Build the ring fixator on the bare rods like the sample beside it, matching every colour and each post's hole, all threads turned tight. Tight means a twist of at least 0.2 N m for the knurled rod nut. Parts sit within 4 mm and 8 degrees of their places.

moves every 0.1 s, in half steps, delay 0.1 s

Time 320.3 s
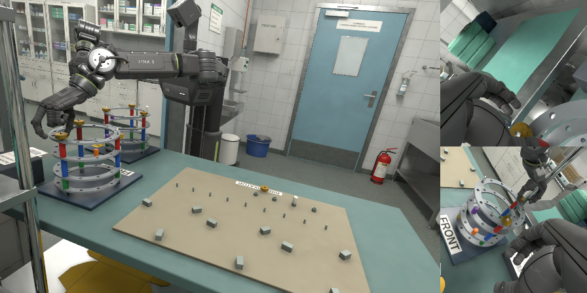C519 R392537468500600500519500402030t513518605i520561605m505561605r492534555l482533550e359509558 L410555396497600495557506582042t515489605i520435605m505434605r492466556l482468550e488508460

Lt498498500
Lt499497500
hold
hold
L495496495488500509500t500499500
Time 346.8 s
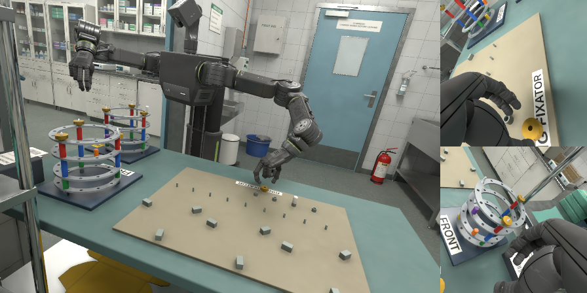C519 R392537467500600500519500402030t513518605i520561605m505561605r492534555l482533550e359510558 L551589437500600500598500517038t513486604i520436605m505435605r492466555l482467550e572523508

hold
L500512502500502500500
L501524502
L501532502
L501530504
L499522504
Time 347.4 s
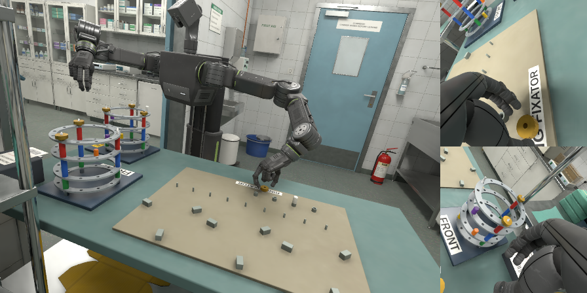C519 R392537467500600500519500402030t513518605i520561605m505561605r492534555l482533550e359510558 L551594437500600500599500516038t513486604i520436605m505435605r492466555l482467550e572524507

L499516504
hold
hold
hold
L500498502t500497500i500503500m500502500
Lt500492500i500508500m500508500
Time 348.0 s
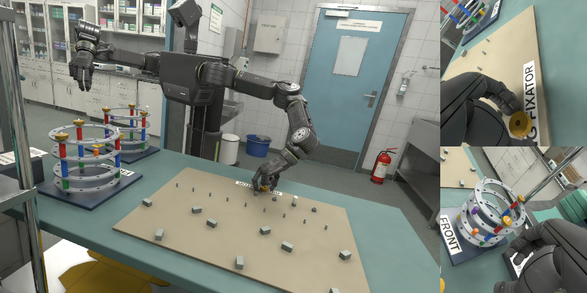C519 R392537467500600500519500402030t513518605i520561605m505561605r492534555l482533550e359510558 L551596437500600500599500516037t513485604i520436605m505435605r492466555l482467550e571525506

Lt500489500i500511500m500511500
Lt500498500i500501500m500501500
Lt500494499i500502499m500501499r500500499l500500499
Lt501491498i499504499m500502499r500500497l500500498
Lt501488497i499507499m500506499
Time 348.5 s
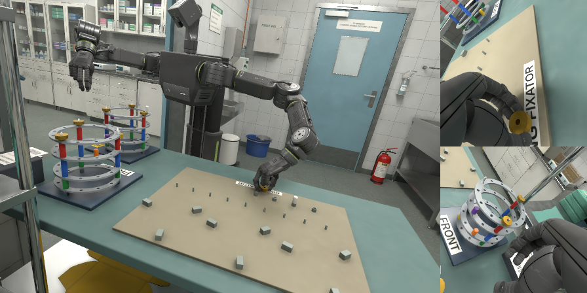C519 R392537467500600500519500402030t513518605i520561605m505561605r492534555l482533550e359510558 L551596437500600500599500516021t513477604i520443605m505443604r492466554l482467549e571525506

Ll501500498
Li499508498r500500498l501500498
Lt500492498r500500498
Lt500494499i500506499m500502500r500500498l500500498
Lr500500498l500500498
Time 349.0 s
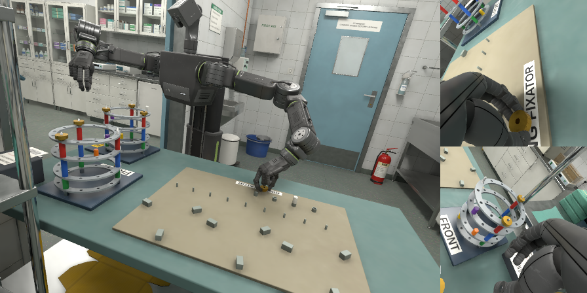C519 R392537467500600500519500402030t513518605i520561605m505561605r492534555l482533550e359510558 L551596437500600500599500516019t512476604i520444605m505445605r492467551l483467547e571525506

Lm500502499r500500498
Lt501493498r500499498l500499498
hold
L500492502
L497476503
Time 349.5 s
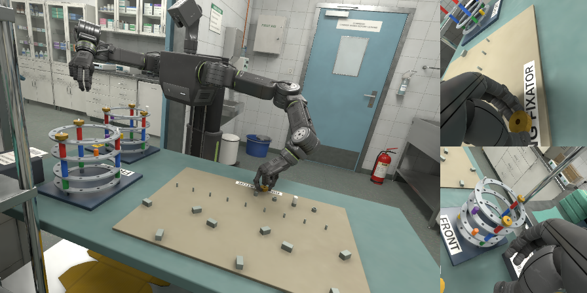C519 R392537467500600500519500402030t513518605i520561605m505561605r492534555l482533550e359510558 L551596437500600500599500516020t512477604i520444606m505445604r492466549l482466544e571525506

L482456500500498500500t502493498r500499499l500499499
L455434498500492500500
L426426493500488500500
L397430491500482500500
L380440487500480500500t501491498i499506498r499499499
